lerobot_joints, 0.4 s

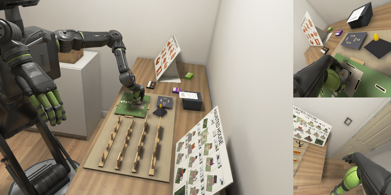R joints 102 46 -65 95 -107 97 -136, 534 -227 428, 0 0 -100, 100 0 0, 96, tips 15 -12 123, 21 106 124, 4 106 125, -13 107 122, -28 104 102. L joints 68 78 -101 111 42 -85 132, 358 486 36, 0 0 -100, -8 -100 0, 19, tips 15 -24 124, 15 -71 126, 6 -44 67, -10 -42 59, -22 -41 54. Torso joints 454. Base. Camera 1039 -524 806, -45 73 -52, 83 56 7
{"right_j1.pos": 101.5, "right_j2.pos": 45.6, "right_j3.pos": -65.3, "right_j4.pos": 94.9, "right_j5.pos": -107.1, "right_j6.pos": 97.0, "right_j7.pos": -135.6, "right_grip.pos": 100, "right_thumb_x.pos": 14.9, "right_thumb_y.pos": -12.0, "right_thumb_z.pos": 123.1, "right_index_x.pos": 21.1, "right_index_y.pos": 105.6, "right_index_z.pos": 124.2, "right_middle_x.pos": 3.9, "right_middle_y.pos": 106.3, "right_middle_z.pos": 125.3, "right_ring_x.pos": -12.5, "right_ring_y.pos": 106.7, "right_ring_z.pos": 121.6, "right_little_x.pos": -28.1, "right_little_y.pos": 104.3, "right_little_z.pos": 102.2, "left_j1.pos": 67.8, "left_j2.pos": 77.6, "left_j3.pos": -100.6, "left_j4.pos": 110.5, "left_j5.pos": 42.4, "left_j6.pos": -84.9, "left_j7.pos": 131.8, "left_grip.pos": 19, "left_thumb_x.pos": 15.3, "left_thumb_y.pos": -23.7, "left_thumb_z.pos": 124.5, "left_index_x.pos": 14.9, "left_index_y.pos": -70.7, "left_index_z.pos": 125.5, "left_middle_x.pos": 6.4, "left_middle_y.pos": -44.0, "left_middle_z.pos": 66.8, "left_ring_x.pos": -9.7, "left_ring_y.pos": -41.5, "left_ring_z.pos": 59.4, "left_little_x.pos": -21.7, "left_little_y.pos": -41.1, "left_little_z.pos": 53.6, "t1.pos": 454.0, "forward.pos": 0.0, "left.pos": 0.0, "turn_left.pos": 0.0}

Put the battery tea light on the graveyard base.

{"right_j1.pos": 101.5, "right_j2.pos": 45.5, "right_j3.pos": -65.4, "right_j4.pos": 94.8, "right_j5.pos": -107.1, "right_j6.pos": 97.0, "right_j7.pos": -135.6, "right_grip.pos": 100, "right_thumb_x.pos": 14.9, "right_thumb_y.pos": -12.0, "right_thumb_z.pos": 123.1, "right_index_x.pos": 21.1, "right_index_y.pos": 105.6, "right_index_z.pos": 124.2, "right_middle_x.pos": 3.9, "right_middle_y.pos": 106.3, "right_middle_z.pos": 125.3, "right_ring_x.pos": -12.6, "right_ring_y.pos": 106.7, "right_ring_z.pos": 121.6, "right_little_x.pos": -28.2, "right_little_y.pos": 104.3, "right_little_z.pos": 102.2, "left_j1.pos": 67.6, "left_j2.pos": 77.3, "left_j3.pos": -100.7, "left_j4.pos": 110.2, "left_j5.pos": 42.3, "left_j6.pos": -84.6, "left_j7.pos": 132.0, "left_grip.pos": 19, "left_thumb_x.pos": 15.3, "left_thumb_y.pos": -22.6, "left_thumb_z.pos": 124.5, "left_index_x.pos": 14.8, "left_index_y.pos": -71.6, "left_index_z.pos": 125.4, "left_middle_x.pos": 6.3, "left_middle_y.pos": -44.1, "left_middle_z.pos": 66.7, "left_ring_x.pos": -9.7, "left_ring_y.pos": -41.6, "left_ring_z.pos": 59.3, "left_little_x.pos": -21.5, "left_little_y.pos": -41.1, "left_little_z.pos": 53.5, "t1.pos": 454.0, "forward.pos": 0.0, "left.pos": 0.2, "turn_left.pos": 0.0}
